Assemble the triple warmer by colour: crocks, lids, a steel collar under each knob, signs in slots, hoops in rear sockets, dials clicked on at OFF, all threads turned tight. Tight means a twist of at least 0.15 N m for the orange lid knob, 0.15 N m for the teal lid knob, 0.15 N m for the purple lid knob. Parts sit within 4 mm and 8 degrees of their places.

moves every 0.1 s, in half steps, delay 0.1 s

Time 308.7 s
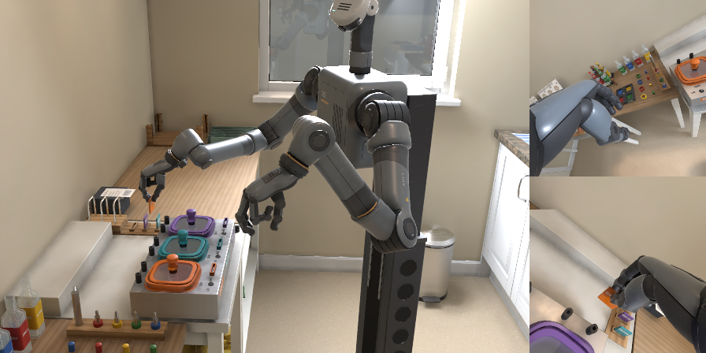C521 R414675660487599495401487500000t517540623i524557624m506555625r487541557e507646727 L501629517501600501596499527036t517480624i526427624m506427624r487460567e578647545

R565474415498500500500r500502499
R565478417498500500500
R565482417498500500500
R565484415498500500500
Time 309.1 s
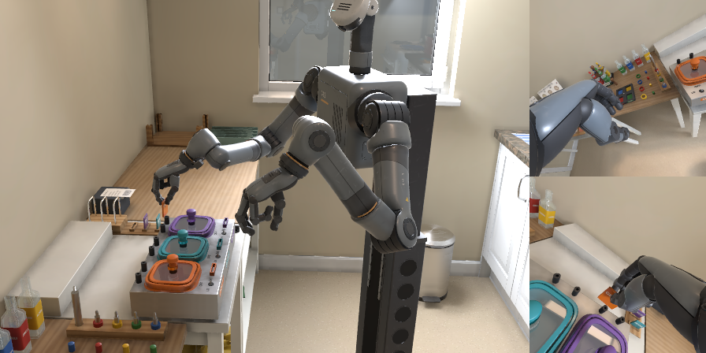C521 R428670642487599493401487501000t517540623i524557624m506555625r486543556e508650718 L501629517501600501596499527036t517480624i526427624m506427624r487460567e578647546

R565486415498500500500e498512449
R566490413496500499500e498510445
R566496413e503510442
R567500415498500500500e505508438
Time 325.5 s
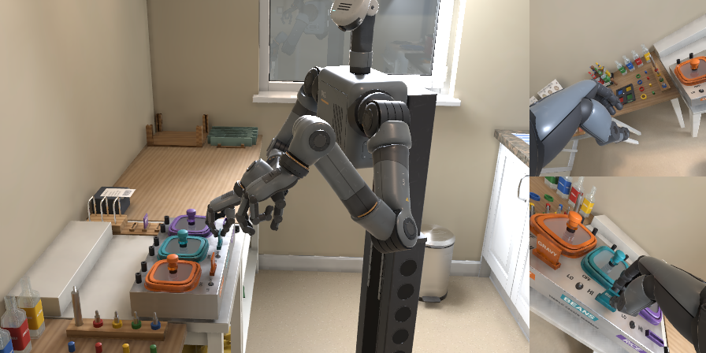C521 R468689628489599498401489499003t516535623i524555625m506554624r486543556e517655718 L501629517501600501596499527036t517480624i526427624m506427624r487460567e578647546

Rt500494500i501508500m500508500r500499502
R500500502t500491500i501510500m500510500r500499505
R500500502t500494500i501508500r500499505
Rt500498500r500499505
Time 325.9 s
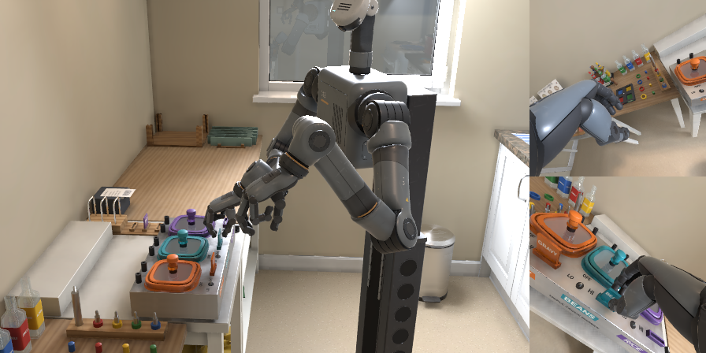C521 R468689628490599498401490499020t516528623i525564625m506564624r487542560e517655718 L501629517501600501596499527036t517480624i526427624m506427624r487460567e578647546

Rr500499505
Rr500499505
Rr500499504
hold
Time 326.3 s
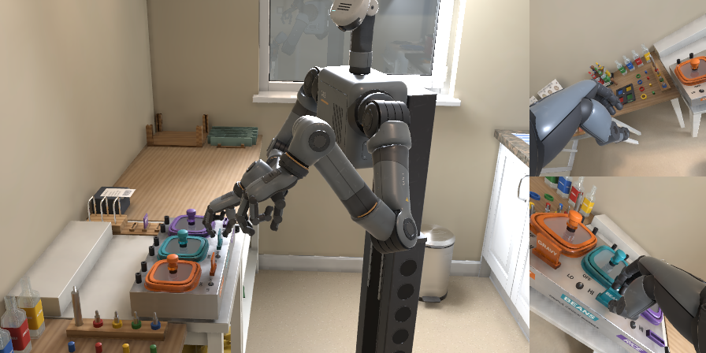C521 R468689628490599498401490499020t516528623i525566625m506565624r487541566e517655718 L501629517501600501596499527036t517480624i526427624m506427624r487460567e578647546

hold
hold
hold
hold
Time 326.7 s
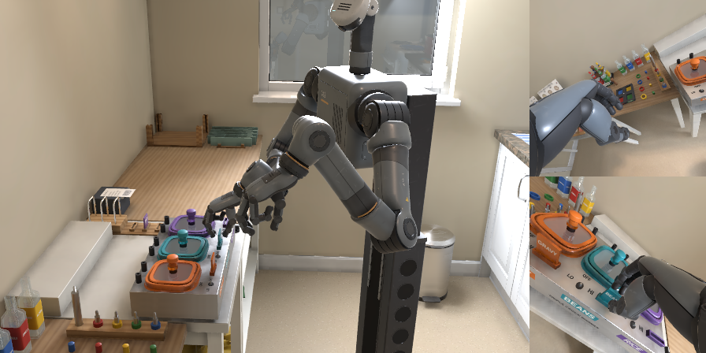C521 R468689628490599498401490499020t516528623i525566625m506565624r487540567e517655718 L501629517501600501596499527036t517480624i526427624m506427624r487460567e578647546

hold
hold
hold
R495478505
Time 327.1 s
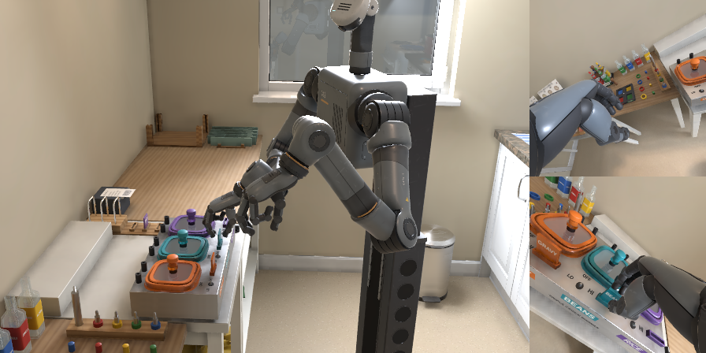C521 R468689628490599498401490499020t516528623i525566625m506565624r487540567e517655718 L501629517501600501596499527036t517480624i526427624m506427624r487460567e578647546

R488456512e485490508
R467446531
R448448551
R434460565
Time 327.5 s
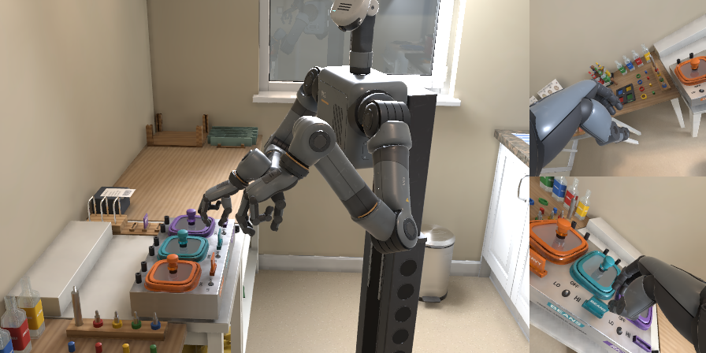C521 R461679635489599498401489499020t516528623i525566625m506565624r487540567e514652723 L501629516501600501596499527036t517480624i526427624m506427624r487460567e578647546

R426474572
R424488574e490470551
R424496574e493468549
R424502574500502502500e497470544
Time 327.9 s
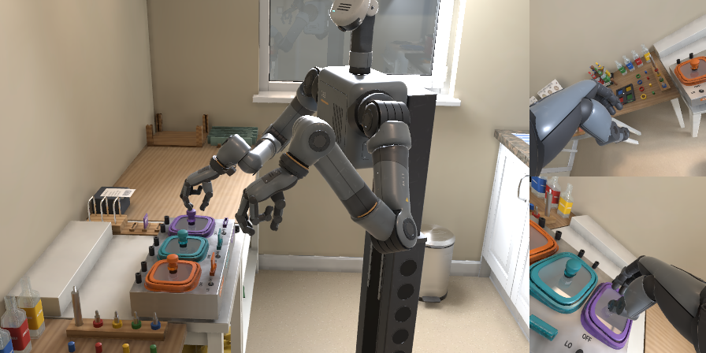C521 R443675652489599498401489499020t516528623i525566625m506565624r487540567e513646734 L501629517501600501596499527036t517480624i526427624m506427624r487460567e578647545

R424508574
R424512574
R424516574
R424520574
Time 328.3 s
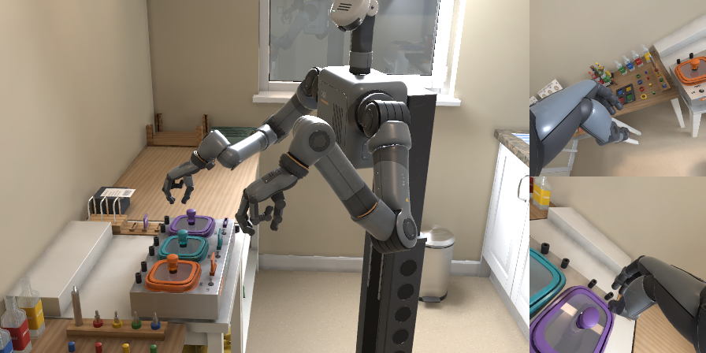C521 R428678666489599498401489499020t516528623i525566625m506565624r487540567e512640741 L501629517501600501596499527036t517480624i526427624m506427624r487460567e578647545

R424524572500502500500e491478517
R426526572e488478512
R426530572e487484506
R429536568500502502500e486490498
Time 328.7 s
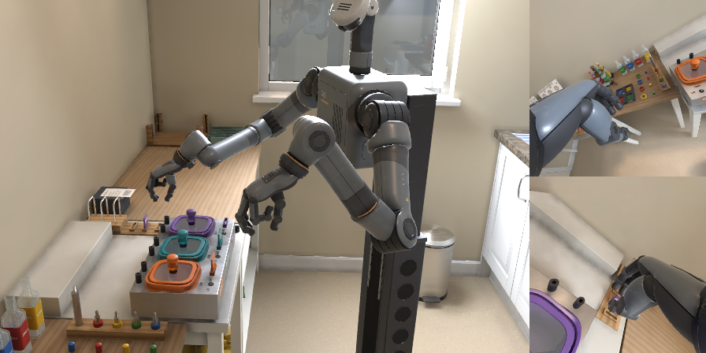C521 R410685684490599498401490500020t516528623i525566625m506565624r487540567e510636743 L501629517501600501596499527036t517480624i526427624m506427624r487460567e578647546

R431540566
R441546558
R453550545
R472540526
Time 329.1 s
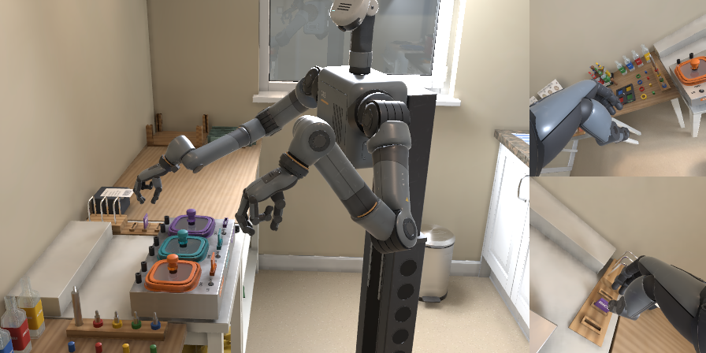C521 R398693694489599498401489501020t516528623i525566625m506565624r487540567e506635740 L501629517501600501596499527036t517480624i526427624m506427624r487460567e578647546

R488526510
R498514502
hold
hold
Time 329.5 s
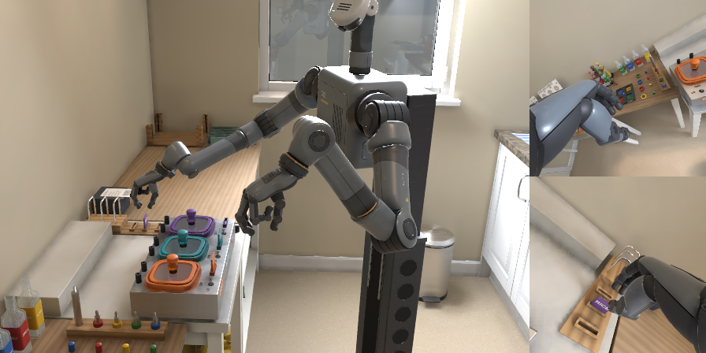C521 R397697696489599498401489500020t516528623i525566625m506565624r487540567e506636739 L501629517501600501596499527036t517480624i526427624m506427624r487460567e578647546

hold
hold
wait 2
R500516500
R500532500502500500500
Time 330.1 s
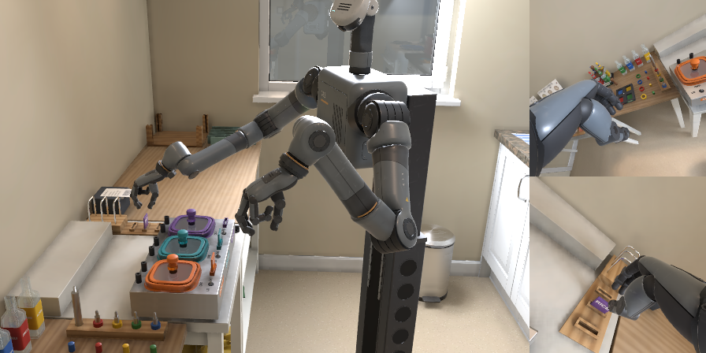C521 R397698696489599498401489501020t516528623i525566625m506565624r487540567e506637738 L501629517501600501596499527036t517480624i526427624m506427624r487460567e578647546

R502542502
R500542500t500501501i500497500m500497500
R500534500t500503501i499494500m500495500
R500520500t500504500
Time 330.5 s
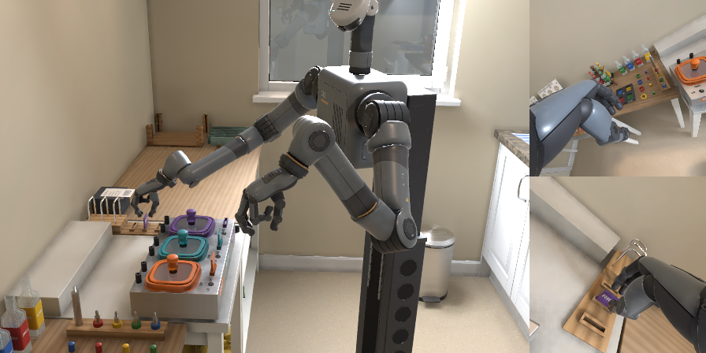C521 R396707696489599499401489500015t516530624i525562625m506562625r487540567e506640734 L501629517501600501596499527036t517480624i526427624m506427624r487460567e578647546

Rt500506500i499494500m500495500
R502502500t500506500i499494500m500495500
Ri499494500m500495500
Rt500505500i499494500m500495500
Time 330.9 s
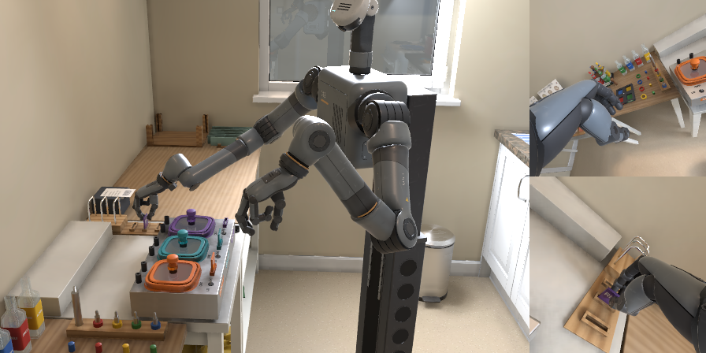C521 R397708696488599499401488500004t516535624i524556625m506557625r487540567e506640734 L501629517501600501596499527036t517480624i526427624m506427624r487460567e578647546

Rt500506500m500495500
Rt501506498i500496498m500498499
R500498500t502516494i499492496m500494496r500500498
R500482500t504524489i499487494m500490494r500500497
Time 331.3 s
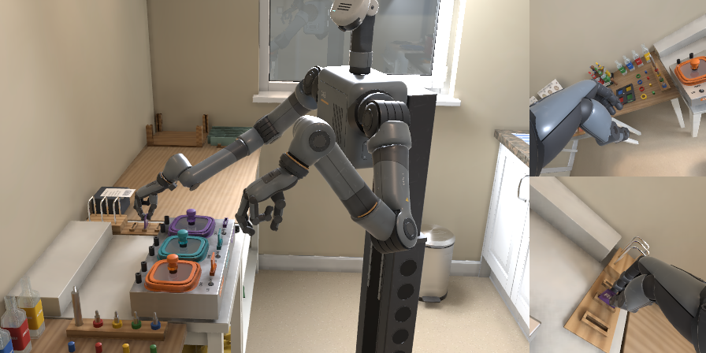C521 R397707696489599499401489500000t516538624i524554625m506554624r487540566e506640734 L501629517501600501596499527036t517480624i526427624m506427624r487460567e578647546

R500460500t504526489i499486494m500489494
R510444498i499485494m500489494r500500497
R524436491r500500497e510478538
R549438481498500500500e523480546
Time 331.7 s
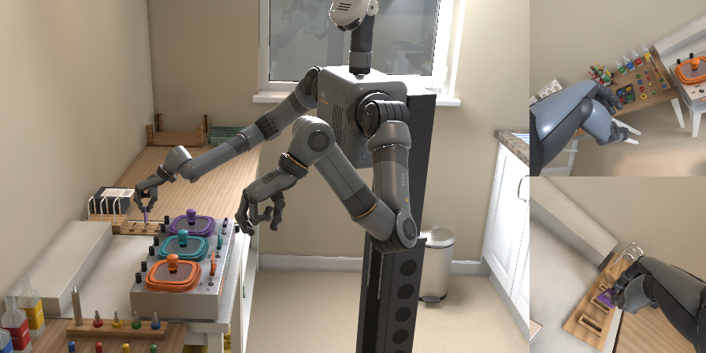C521 R399697695488599499401488500000t516538623i524554625m506554624r487540562e507637740 L501629517501600501596499527036t517480624i526427624m506427624r487460567e578647546

R573444471496500499500r500500497
R586452466496500501500
R592458465496500501500
R597464462496500499500t504525489r500501497
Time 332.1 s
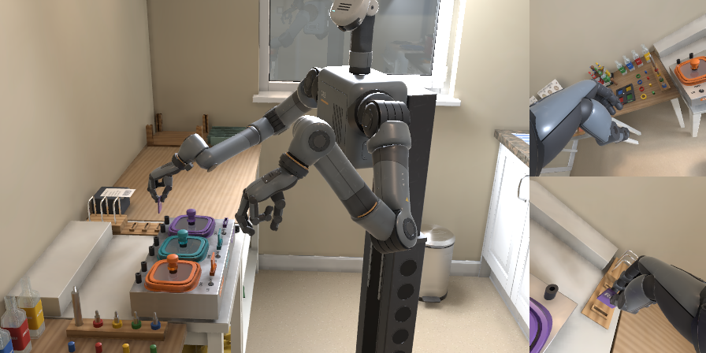C521 R419685687487599495401487501000t516538623i524554625m506554624r487540560e517636749 L501629517501600501596499527036t517480624i526427624m506427624r487460567e578647545

R595470460496500499500
R595476462496500499500e541502520
R597480462496500499500e540502518
R599482460496500499500r500501499e541506512
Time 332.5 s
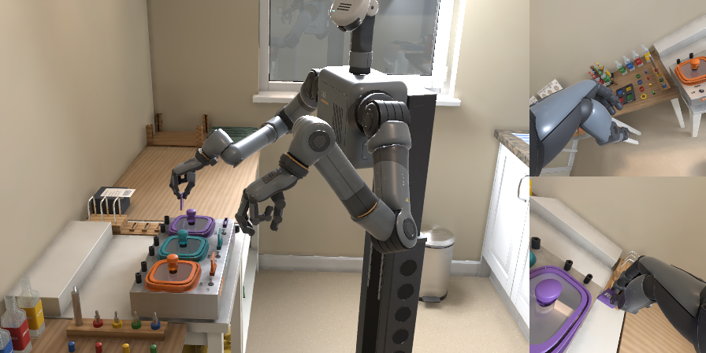C521 R440680679487599493401487501000t516538623i524554625m506554624r487541557e527636754 L501629517501600501596499527036t517480624i526427624m506427624r487460567e578647545

R599486460496500499500e544512507
R601494459496500499500e544516501
R599502460496500499500e545518499
R586514464e541518496
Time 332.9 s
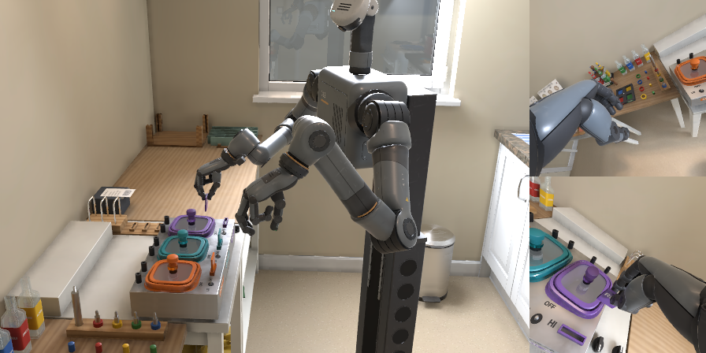C521 R459678672486599490401486502000t516538623i524554625m506554624r486542556e536639755 L501629517501600501596499527036t517480624i526427624m506427624r487460567e578647545

R571524470498500500500e537518494
R545526483498500500500e525512496
R522524491e514506498
hold
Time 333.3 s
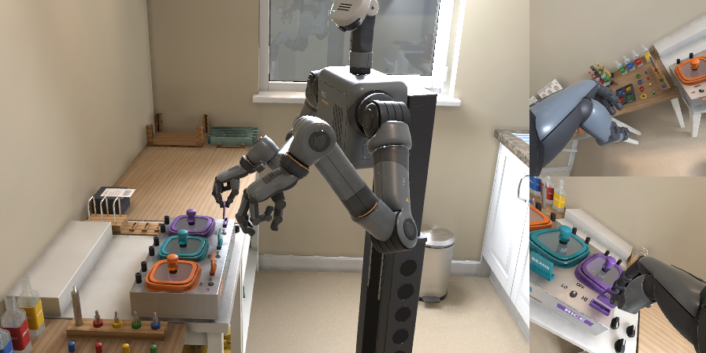C521 R470683667486598489401486502000t516538623i524554625m506554624r486542556e542642753 L501629517501600501596499527036t517480624i526427624m506427624r487460567e578647545

R500506500
hold
R500500500
hold
hold
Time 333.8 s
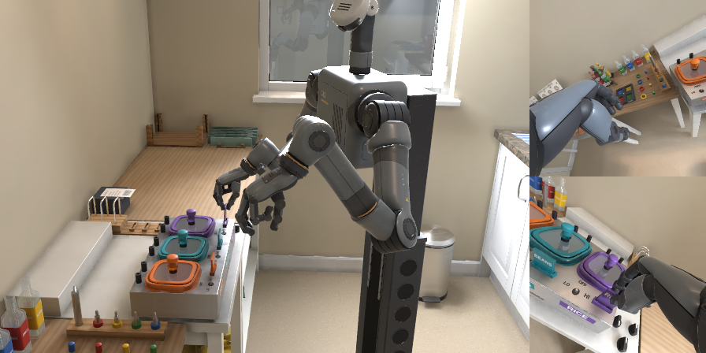C521 R470684667486598489401487502000t516538623i524554625m506554624r486542556e542642753 L501629517501600501596499527036t517480624i526427624m506427624r487460567e578647546

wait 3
R498502500499502496500
R496504499497504491500
R496506499497504493500
R500506502
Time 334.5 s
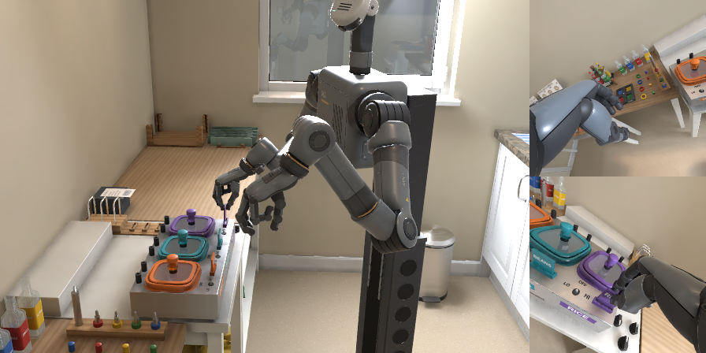C521 R469685667490599488401491505000t516538623i524554625m506554624r486542556e542643752 L501629517501600501596499527036t517480624i526427624m506427624r487460567e578647546

R501504504
R501504506
R501508506
R499510504
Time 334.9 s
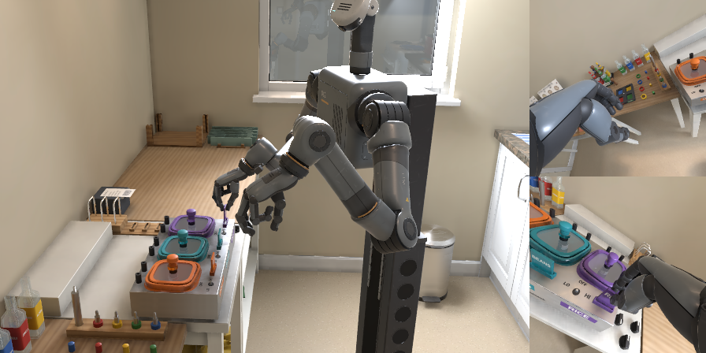C521 R470685667490599487401490505000t516539623i524554625m506554624r486542556e542642753 L502629516501600501596499527036t517480624i526427624m506427624r487460567e578647546

R500514502
R500516502
hold
hold
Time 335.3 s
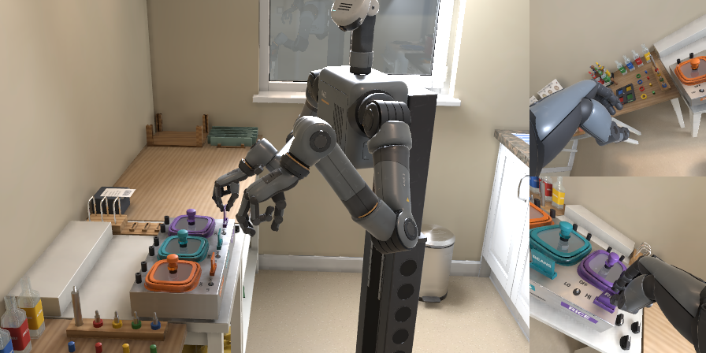C521 R469685667489599487401490505000t517539623i524554625m506554624r486542556e542643753 L502629516500600501596499527036t517480624i526427624m506427624r487460567e578647546

hold
R499506506
R499498506
R499494504
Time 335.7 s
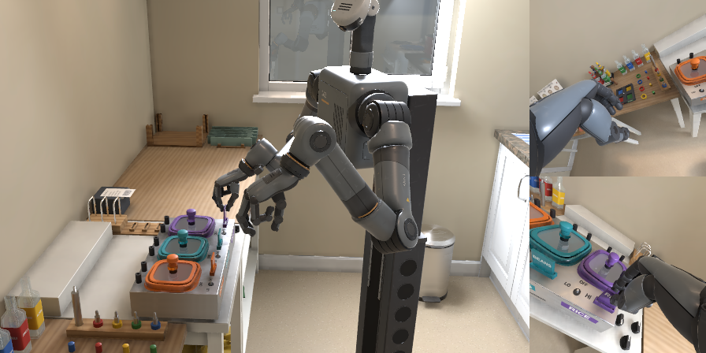C521 R470685667490599487401490505000t517538623i524554625m506554624r486542556e542643753 L502629516501600501596499527036t517480624i526427624m506427624r487460567e578647546

R500492502
Ri499484493m500490495r500501500
hold
hold
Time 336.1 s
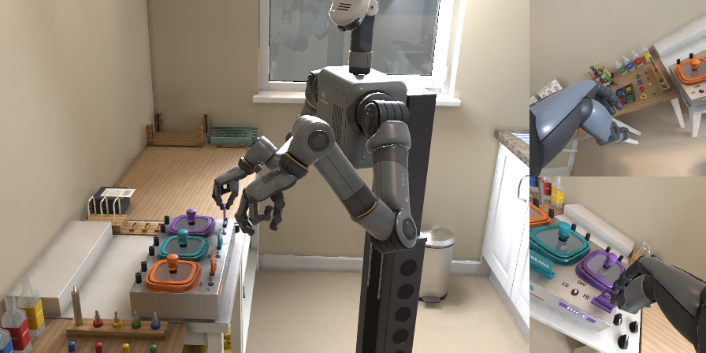C521 R470684668490599487401491505000t516538623i524554625m506554624r486543556e542643753 L501629517501600501596499527036t517480624i526427624m506427624r487460567e578647545

hold
hold
hold
hold
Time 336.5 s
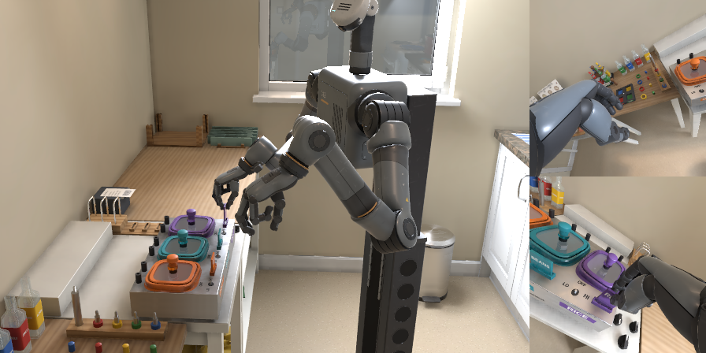C521 R469684668490599487401491505000t516538623i524554625m506554624r486543556e542643753 L501629517501600501596499527036t517480624i526427624m506427624r487460567e578647545

hold
hold
hold
R500500498
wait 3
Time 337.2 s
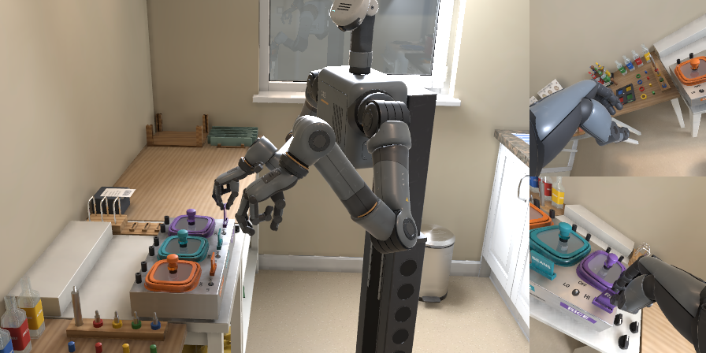C521 R469684667490599487401491505000t516538623i524554625m506554624r486543556e542643753 L501629517501600501596499527036t517480624i526427624m506427624r487460567e578647546

R502502500500500498500
R502506498
R500506498
R500506500
R500504502
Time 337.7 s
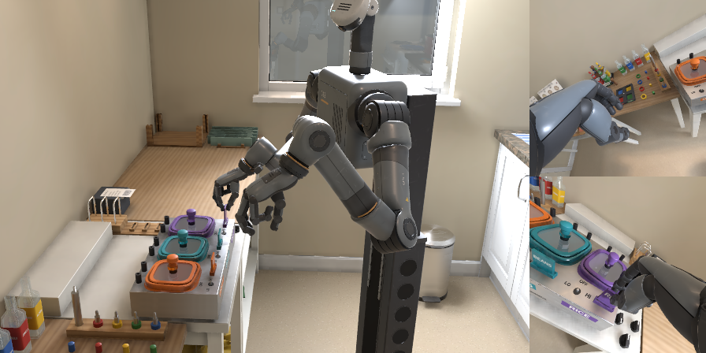C521 R470685667491599488400491505000t516538623i524554625m506554624r486543556e542643752 L501629517501600501596499527036t517480624i526427624m506427624r487460567e578647546

R501504504
R499504504
R500506502
R500506500
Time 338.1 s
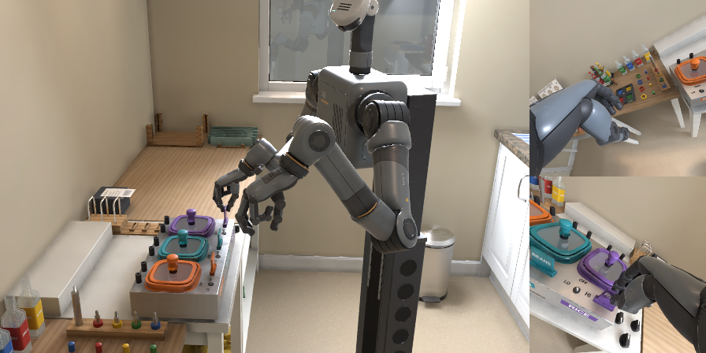C521 R470686667491599487400492505000t516538623i524554625m506554624r486543556e542643752 L501629517501600501596499527036t517480624i526427624m506427624r487460567e578647546

R500506498
R500504498
hold
hold
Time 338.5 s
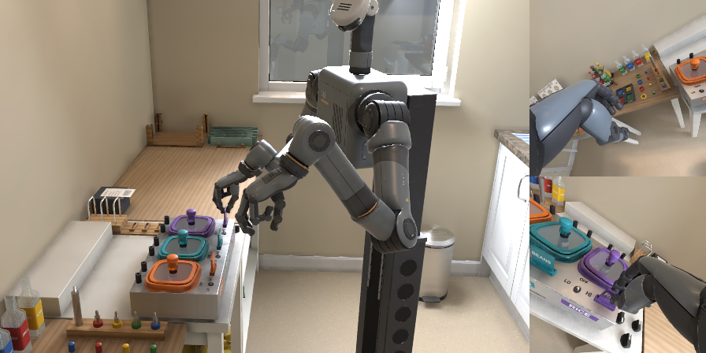C521 R470687667491599488400491505000t516538623i524554625m506554624r486543556e543643752 L501629517501600501596499527036t517480624i526427624m506427624r487460567e578647546

R501504496506500499500
R499508492514498500500
R500508490516498500500
R499506492512500500500t503519493i499488495m500492497
